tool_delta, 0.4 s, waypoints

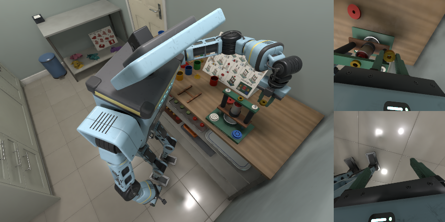R -177 1323 189, 0 100 0, -40 0 -92, 110. L 424 621 492, 0 100 0, 64 0 -77, 31. Base. Camera 1716, -6 80 60, 100 8 0

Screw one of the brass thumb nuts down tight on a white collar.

R500500500 L451489461500499430470 B500500500
